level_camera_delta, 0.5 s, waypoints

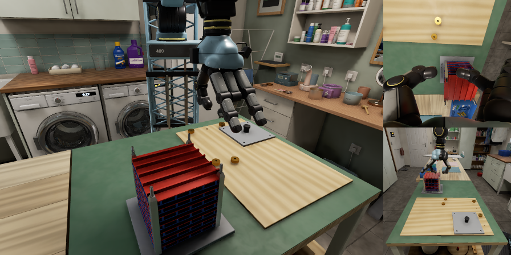R 60 187 476, 2 100 -5, 46 -5 -89, 41, tips 0 -33 158, 30 125 157, 0 30 160, -30 122 160. Base. Camera 413, 0 44 90, 100 -1 0

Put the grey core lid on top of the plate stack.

R605510677499500500499t500501500i500500501m500500500r500504497 B500500500
